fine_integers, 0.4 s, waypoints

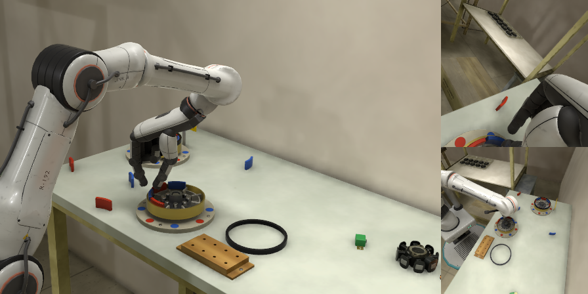R 442 324 932, -8 3 -100, -76 64 8, 3, tips 21 49 176, 22 83 178, 9 64 91, -14 60 81, -31 59 73. Base. Camera 12 -907 1544, 41 83 -37, 90 -43 4
44190,32396,93169,13026,-27916,-861,270,2109,4948,17615,2244,8290,17755,920,6407,9079,-1388,6039,8075,-3132,5891,7339,0,0,0

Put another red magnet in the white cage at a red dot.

41726,39261,94449,14790,-27483,-1251,372,2118,4896,17612,2189,8471,17761,929,6176,9998,-1380,5784,9118,-3070,5678,8000,9,-3,1
